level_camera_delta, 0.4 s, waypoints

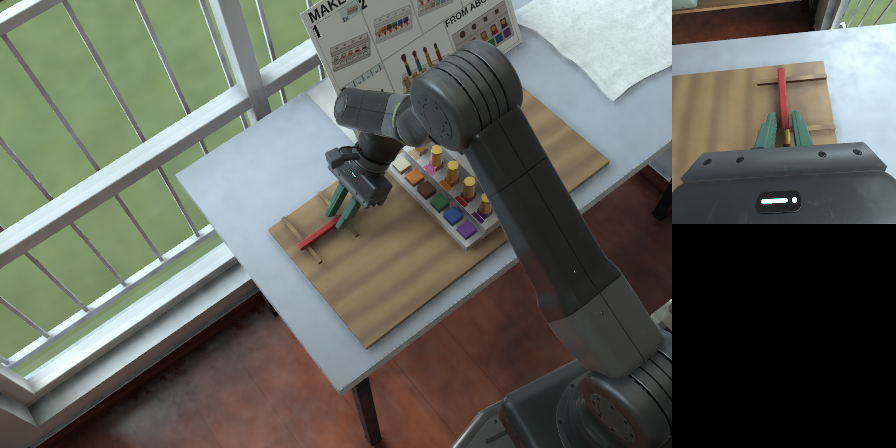R -119 1211 666, -49 79 -36, -60 0 80, 22. Base. Camera 1251, -9 88 47, 99 10 0

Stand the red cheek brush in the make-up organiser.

R498504498 B500500500
